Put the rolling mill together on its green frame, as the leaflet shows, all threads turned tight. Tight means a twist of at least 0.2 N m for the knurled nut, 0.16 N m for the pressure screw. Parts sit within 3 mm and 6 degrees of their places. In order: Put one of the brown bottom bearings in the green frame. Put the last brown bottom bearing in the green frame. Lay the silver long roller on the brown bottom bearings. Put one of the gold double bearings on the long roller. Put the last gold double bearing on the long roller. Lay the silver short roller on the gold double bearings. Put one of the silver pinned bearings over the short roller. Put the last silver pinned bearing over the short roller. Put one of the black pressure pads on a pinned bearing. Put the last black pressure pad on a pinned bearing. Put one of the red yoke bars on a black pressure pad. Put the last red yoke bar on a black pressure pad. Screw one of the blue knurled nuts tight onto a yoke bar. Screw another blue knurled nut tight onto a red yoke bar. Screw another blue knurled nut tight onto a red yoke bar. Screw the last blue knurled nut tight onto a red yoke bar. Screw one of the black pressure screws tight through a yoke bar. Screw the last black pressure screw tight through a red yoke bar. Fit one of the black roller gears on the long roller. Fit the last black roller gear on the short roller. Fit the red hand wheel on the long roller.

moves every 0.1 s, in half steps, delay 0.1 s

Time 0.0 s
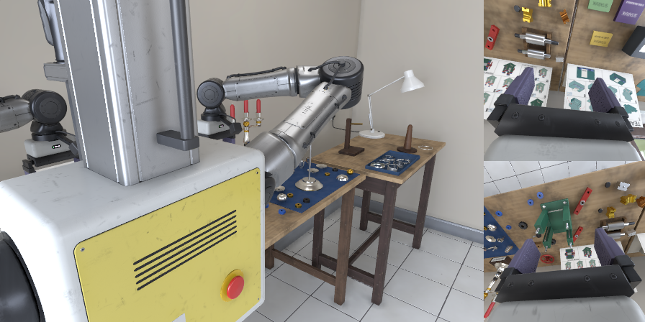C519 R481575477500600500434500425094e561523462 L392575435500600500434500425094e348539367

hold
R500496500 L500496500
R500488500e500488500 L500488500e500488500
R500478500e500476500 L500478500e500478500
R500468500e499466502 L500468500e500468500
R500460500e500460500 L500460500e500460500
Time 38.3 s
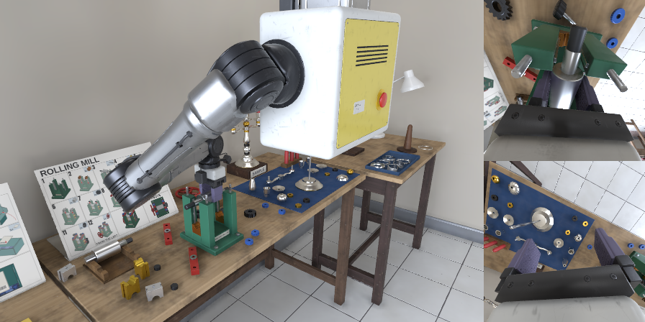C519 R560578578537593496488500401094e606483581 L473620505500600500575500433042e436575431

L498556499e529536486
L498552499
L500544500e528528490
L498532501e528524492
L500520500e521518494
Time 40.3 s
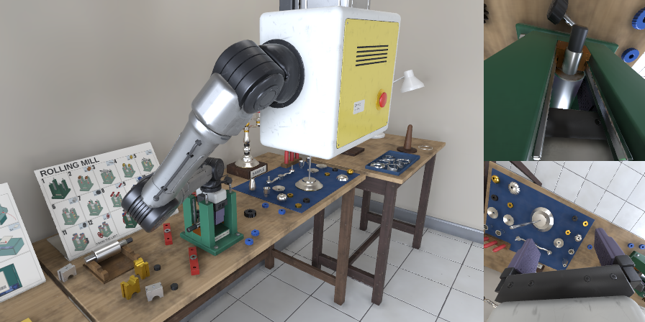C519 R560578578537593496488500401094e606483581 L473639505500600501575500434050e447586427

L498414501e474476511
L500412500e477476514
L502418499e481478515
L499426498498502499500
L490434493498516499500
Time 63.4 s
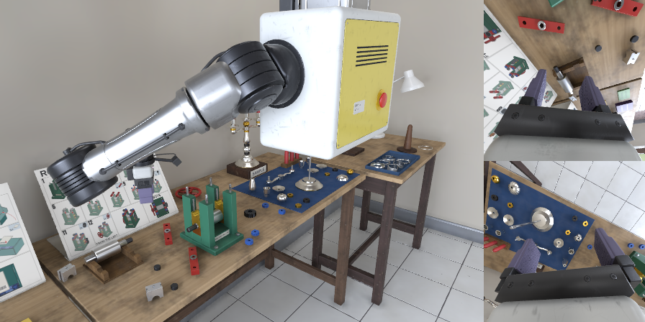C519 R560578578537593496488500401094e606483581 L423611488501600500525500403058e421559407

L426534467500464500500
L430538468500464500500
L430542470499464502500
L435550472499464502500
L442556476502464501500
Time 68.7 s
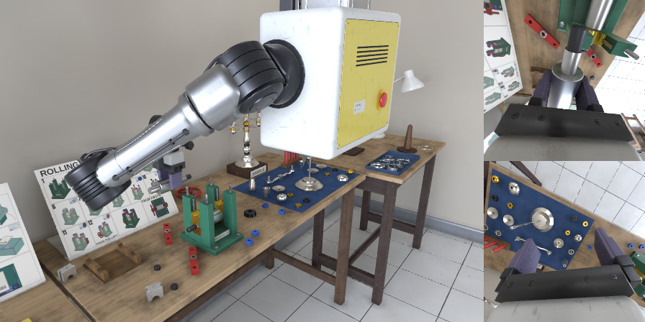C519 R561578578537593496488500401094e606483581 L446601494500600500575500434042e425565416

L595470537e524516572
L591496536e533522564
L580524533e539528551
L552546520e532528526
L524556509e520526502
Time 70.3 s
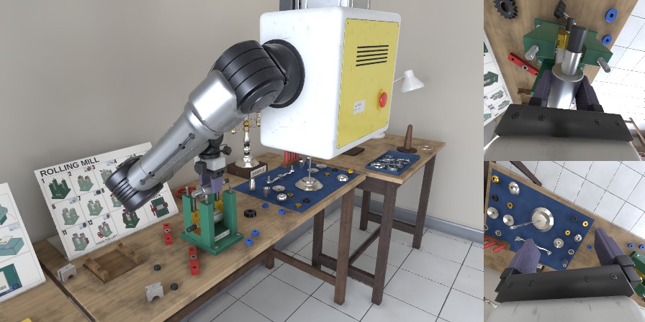C519 R561578578537593496488500401094e606483581 L473611505500600500575500434042e437576432

L498516499
L498506501499500502500
hold
hold
hold
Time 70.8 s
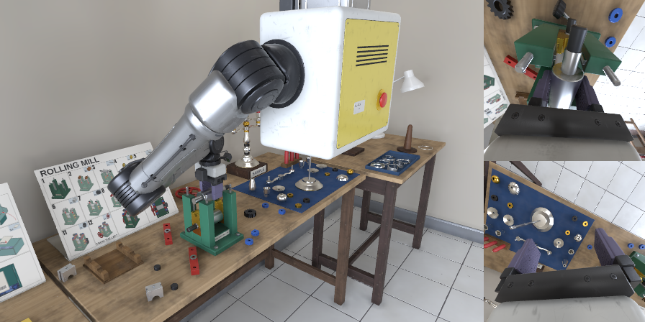C519 R561578578537593496488500401094e606483581 L473617505500600500575500434042e439577431

L498492499
hold
L498504501
L499526502
L500536500e507508496
L500532500e505506497
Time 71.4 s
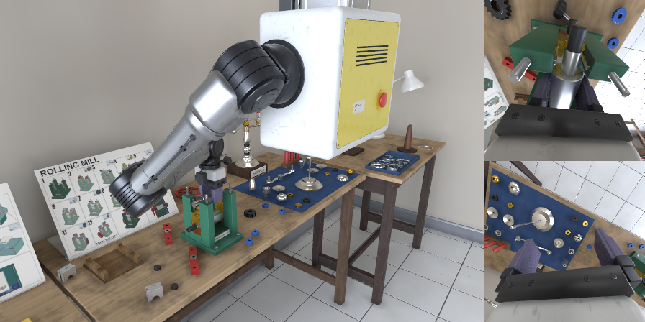C519 R560578578537593496488500401094e606483581 L473621505500600500575500434042e439578431

L498522501e505506497
L498516501e504506499
L500508500e502502501
hold
hold
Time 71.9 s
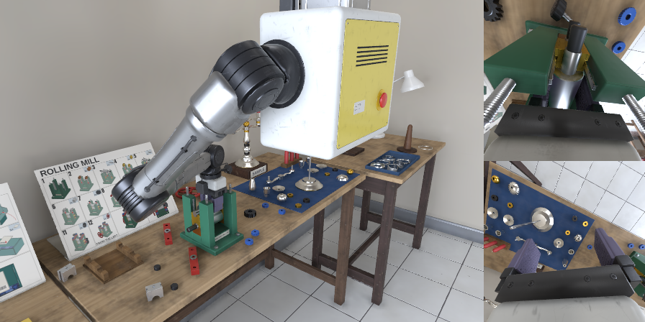C519 R560578578537593496488500401094e606483581 L473628505500600500575500434042e441580430

hold
L499502502500500500510
L499502502500500500508
hold
hold
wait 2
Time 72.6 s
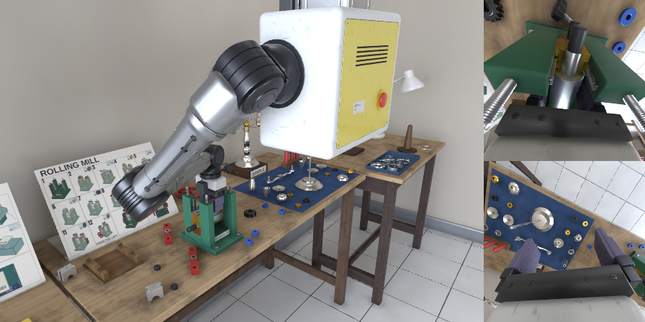C519 R560578578537593496488500401094e606483581 L473628505500600500575500434050e441580430

hold
L501500498
hold
hold
L500468500
L500434500
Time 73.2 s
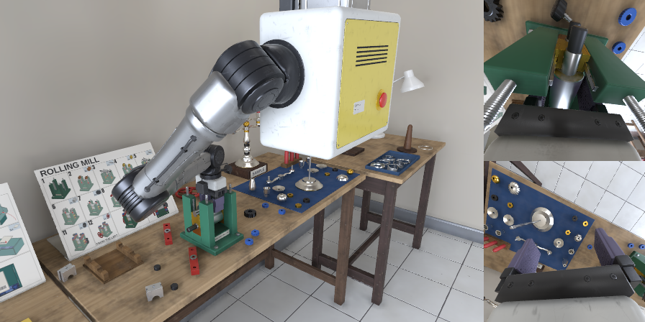C519 R560578578537593496488500401094e606483581 L473628505500600500575500434050e441580430

L498424501e479474513
L497428497e479474513
L495424488498504499500e477474506
L489424476498508499497e473472494
L475438451500512500500e465472462
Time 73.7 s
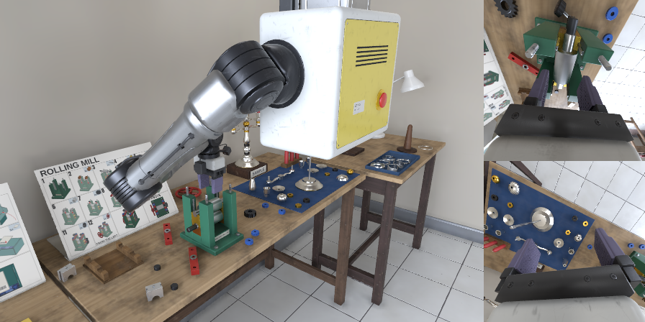C519 R560578578537593496488500401094e606483581 L473609504500600500574500433050e436574432

L463460422500512500500e461474428
L457486408498512499500
L456508405498512499500
L457524408500512500500
L459534408500512500493
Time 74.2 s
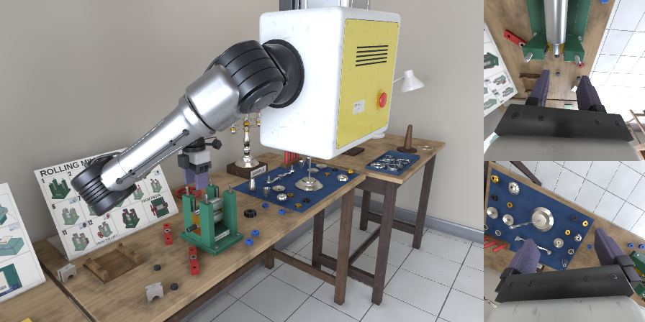C519 R560578578537593495488500401094e606483581 L463600484500600500566500425047e427568412

L459540408498512499500
L458544410500512500500e499464393
L459548414500512500500e502460398
L459552414500512500500e509460407
L462556418500512500500
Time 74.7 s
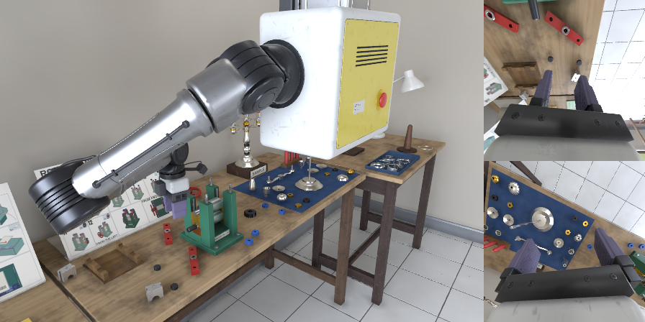C519 R560578578537593495488500401094e606483581 L453610461500600500558500418040e426560382

L462560419500512500500
L463564422500512500500
L465564429500510500500
L475564444500510500500
L484558462500508500500
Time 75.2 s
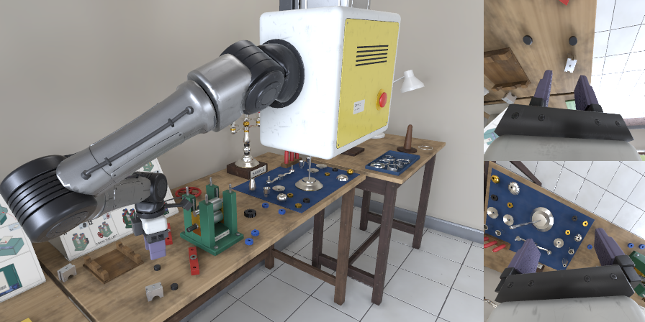C519 R560578578537593495488500401094e606483581 L441628437500600500547500412040e430551362

L493544483500504500500
L497532495
L499518502
hold
L500500500
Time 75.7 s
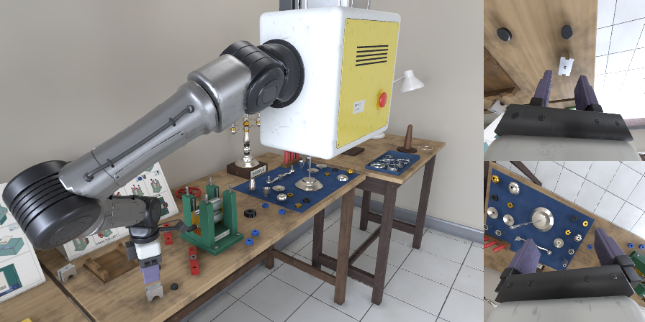C519 R560578578537593496488500401094e606483581 L439639432500600500544500410040e432553361

hold
hold
L504524499
L506546500
L508550500e504524516
L504540501
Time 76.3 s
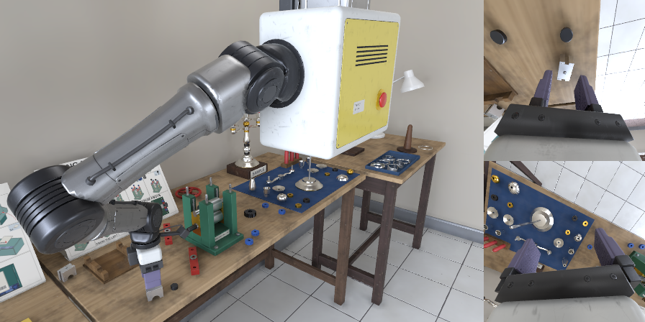C519 R560578578537593496488500401094e605483581 L440644432500600500544500410040e433556362

L499522502
hold
hold
L498500499500500500460
hold
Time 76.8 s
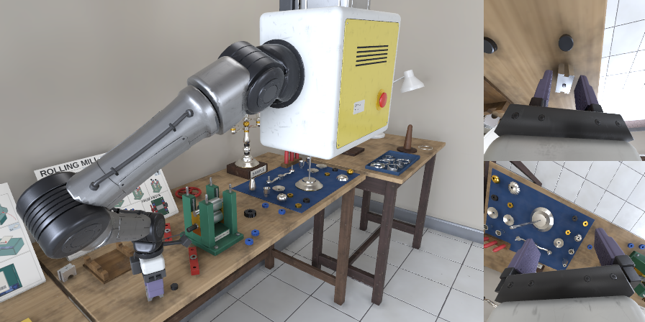C519 R560578578537593496488500401094e606483581 L440650432500600500544500410040e434559364

hold
hold
hold
hold
hold
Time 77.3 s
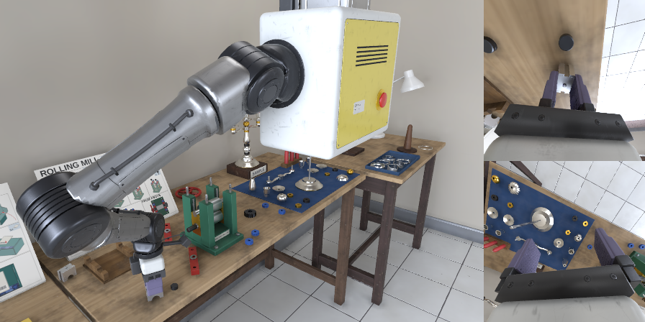C519 R560578578537593496488500401094e606483581 L440650432500600500544500410024e434559364

hold
L501480502500504500500
L504458507500510500500
L507442525500520500500
L514436542500530500500
L521436554500534500500
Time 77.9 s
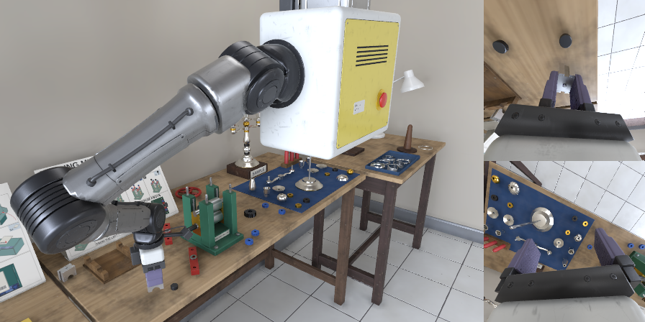C519 R560578578537593495488500401094e606483581 L441642435500600500536500407024e432556364

L522440559500534500500
L522444559500534500500
L523446561500536500500e478506552
L523448563500536500500
L522448565500534500500
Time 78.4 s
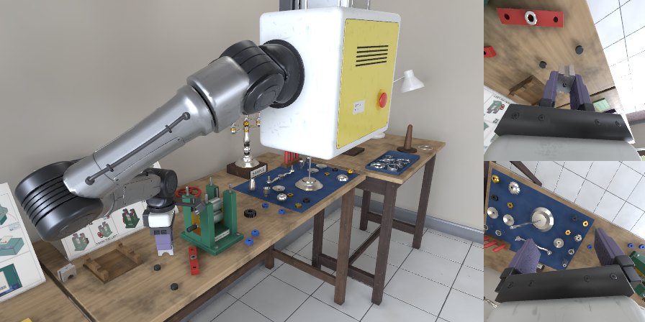C519 R560578578537593496488500401094e606483581 L447626450500600500504500400024e427557374

L524448566500534500500
L524450566500536500500
L524452566500536500500
L523452568500534500500
L525454568500534500500
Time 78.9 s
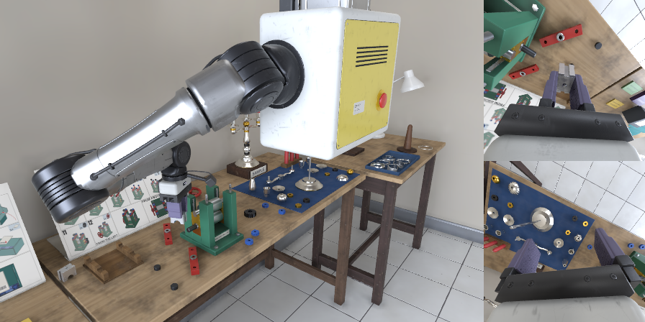C519 R560578578537593496488500401094e606483580 L454612468500600500470500404024e423559393

L525458570500534500500e491490585
L526462573500534500500
L527468571500534500500
L522488557501528498500
L515510540500522500500
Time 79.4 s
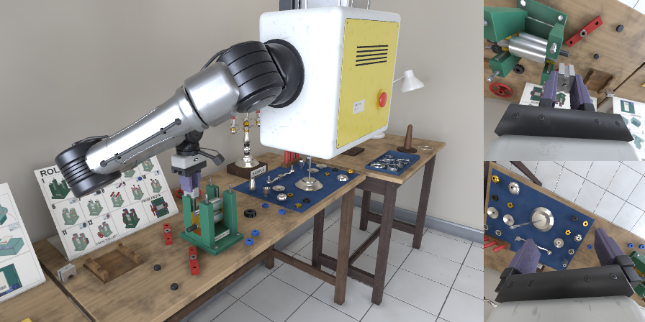C519 R560578578537593496488500401094e605483581 L461601488500600500441500419024e421558416

L508522521500512500500
L502522507
L498516499
hold
L500500500
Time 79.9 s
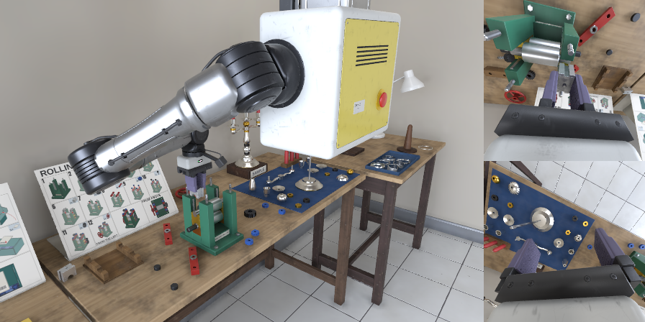C519 R560578578537593496488500401094e605483581 L463606493500600500433500425024e423560422

hold
hold
hold
L500508500
L500518500
L500524500
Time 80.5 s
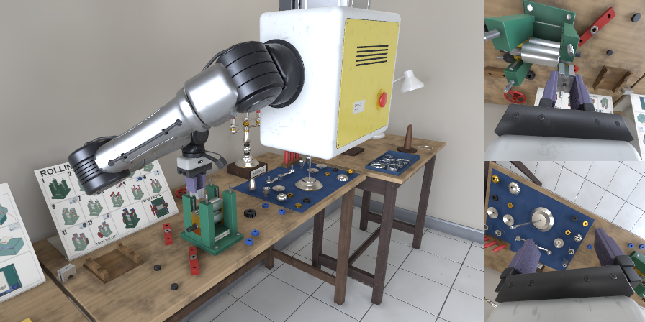C519 R560578578537593496488500401094e606483581 L463607493500600500433500425024e424560422

L500522500
L500520500
L500520500
L500522500
L500520500
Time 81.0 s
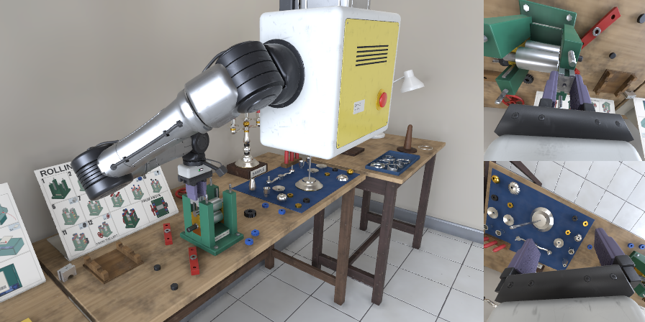C519 R560578578537593496488500401094e606483581 L463613493500600500433500425024e425563421

L500510500
hold
hold
L500510500
L500518500
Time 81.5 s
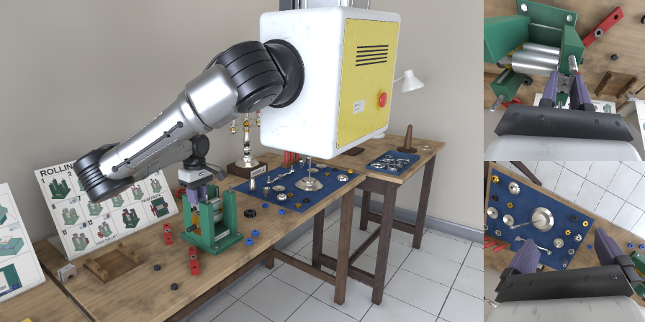C519 R560578578537593496488500401094e606483581 L463616493500600500433500425024e426564421

L500518500
L500512500
L500506500
L500502500
hold
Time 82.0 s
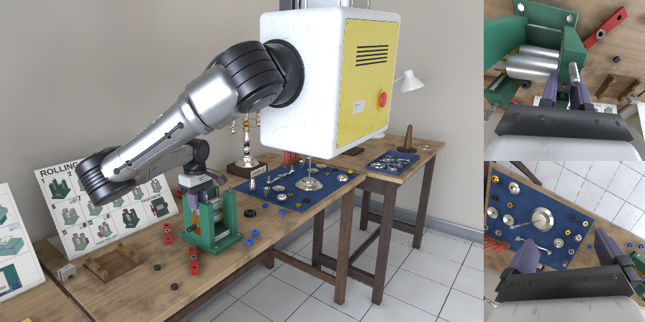C519 R560578578537593496488500401094e606483581 L463620493500600500433500425024e427566420

hold
L500500500500500500510
L500500500500500500509
hold
hold
hold
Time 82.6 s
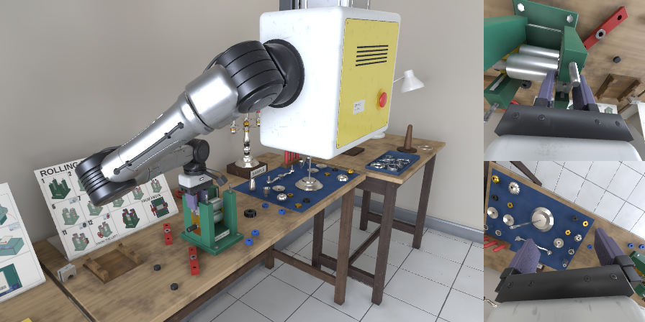C519 R560578578537593496488500401094e606483581 L463620493500600500433500425033e427566420

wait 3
L500466500e488482505
L496432499500504500500e479466506
L481420494500518500500e473456498
L465428485500530500500
L437460473500536500500
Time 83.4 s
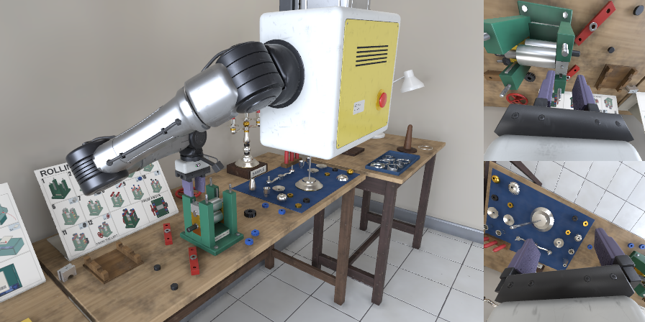C519 R560578578537593496488500401094e606483581 L460606492500600500427500432033e423560420

L411496463500536500503
L402518458498536499500
L402524458500536500505
L404528458500536500500
L406530459500536500504
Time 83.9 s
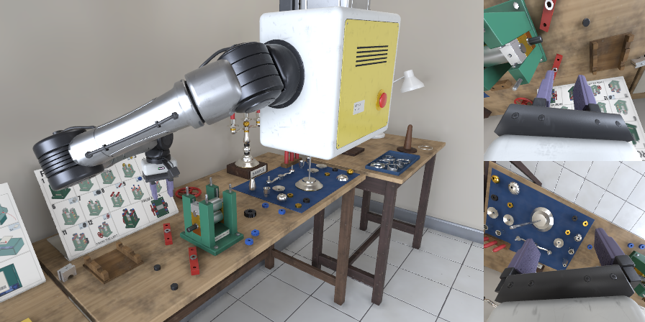C519 R560578578537593496488500401094e606483580 L436607482500600500408500460038e417550405

L406532459500536500500e496478459
L406534459499536502500e496478463
L405534461499536502500
L407536461500536500500
L408538460502538501500
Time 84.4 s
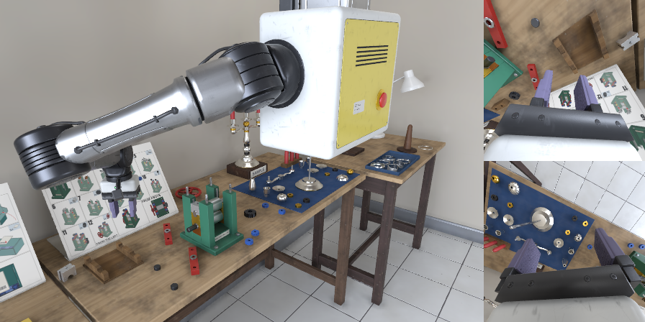C519 R560578578537593496488500401094e606483581 L410616471500600500400500494039e416545394

L408540460502538501500
L410542460500536500500
L411544463499536502500
L412548465499536502500
L416552466500536500500
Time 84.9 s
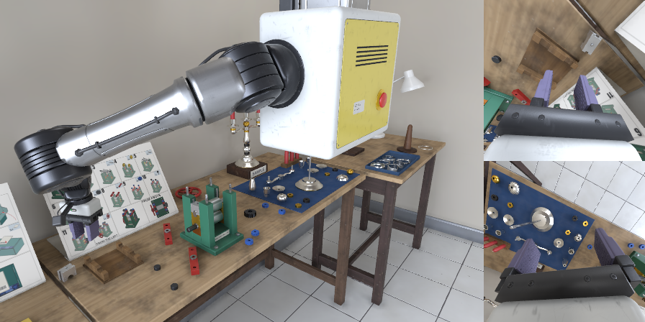C519 R560578578537593496488500401094e606483581 L385628460500600500404500528039e417546393

L433554471500530500500
L456554480501524502500
L480544492501514502500
L494532498
L499518502
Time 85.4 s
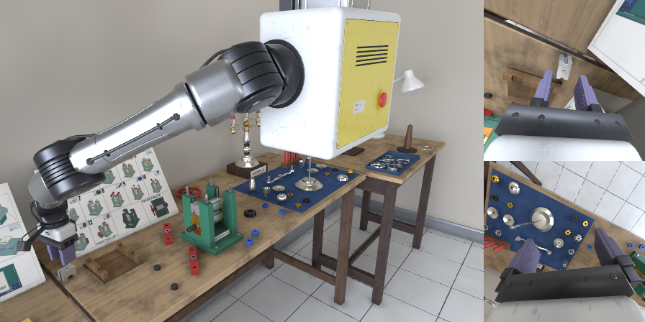C519 R560578578537593496488500401094e606483581 L372640454500600500412500548039e419554401

hold
hold
hold
L502516501500502500500
L504530501
L505532504e504510522
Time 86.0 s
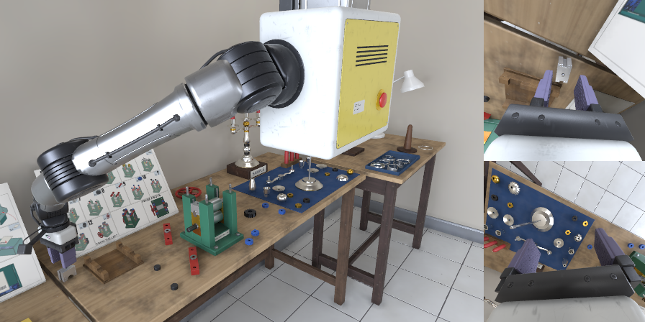C519 R560578578537593496488500401094e606483581 L372643454500600500412500548039e420556403

L501526502e504508520
L498514499
hold
hold
L499498502498500499461
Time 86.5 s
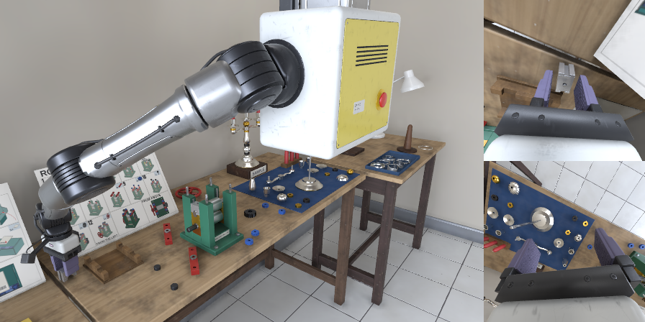C519 R560578578537593496488500401094e606483581 L372650454500600500413500548039e421558406

hold
hold
hold
hold
hold
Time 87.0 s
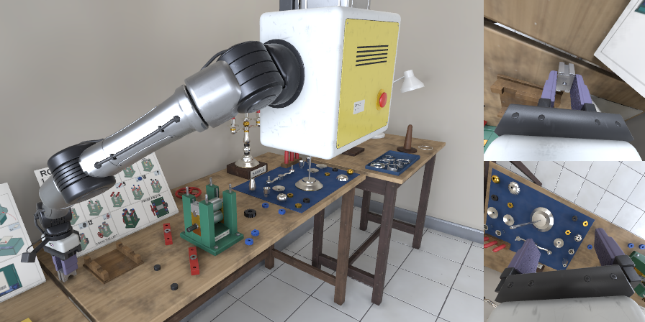C519 R560578578537593496488500401094e606483581 L372650454500600500413500548026e421558407

hold
hold
L502478501500506500500
L509454505500512500500
L525436514502522501500
L544428526500530500500
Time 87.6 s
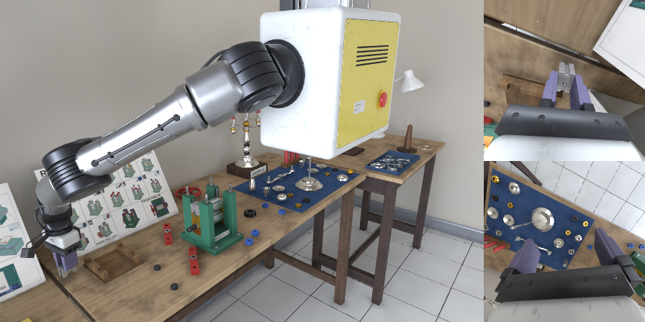C519 R561578578537593496488500401094e606483581 L373645455500600500415500552024e420555403

L561430533500534500500
L568436539501536498500
L572444539501536498500
L575448542500536500500
L577452542498538499500e492478506
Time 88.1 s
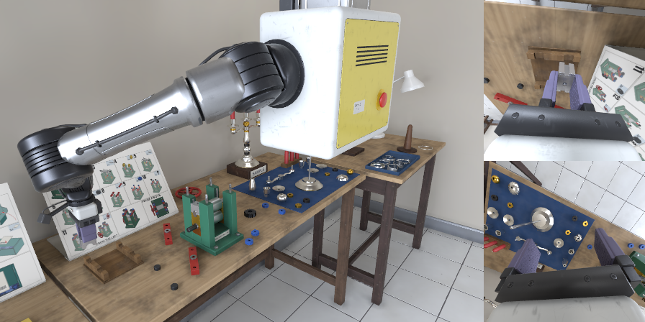C519 R560578578537593495488500401094e606483581 L387629462500600500433500574024e417546394

L577452544498538499500e492480514
L578454545501536498500e492486519
L581458543501536498500
L581460543500536500500
L580460545500536500500
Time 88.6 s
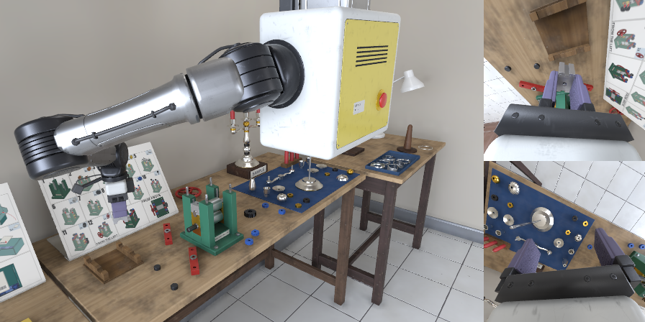C519 R560578578537593496488500401094e606483581 L411615475500600500466500594024e415542398

L580462545501536498500
L582464546501536498500
L582468546498536499500
L582468546500536500500e500492563
L582470546500536500500
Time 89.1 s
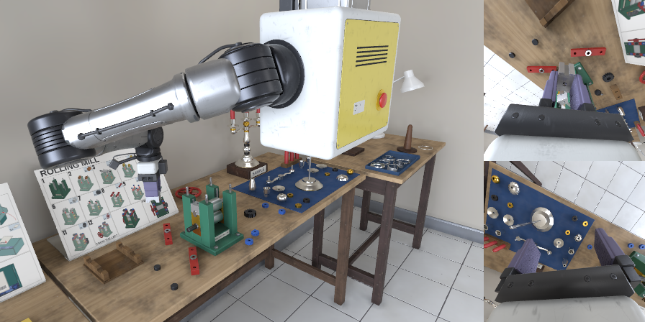C519 R560578578537593496488500401094e606483581 L433605487500600500499500600024e414541410

L583472544500536500500
L584476546500536500500
L584478546500536500500
L586480547500536500500
L586486547501536498500
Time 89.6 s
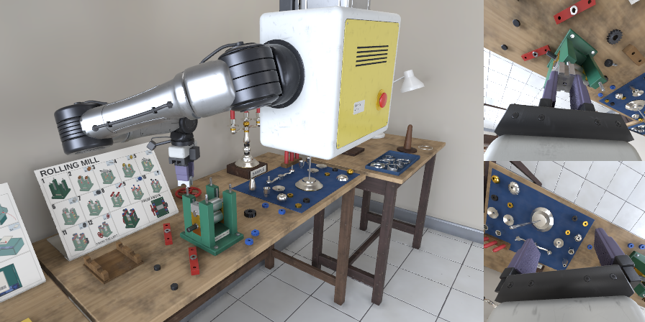C519 R560578578537593496488500401094e605483581 L456598500499600500534500594024e416541429

L586496547501536498500
L581508543500536500500
L561526533500530500500
L540540520500522500500
L517538507500512500500
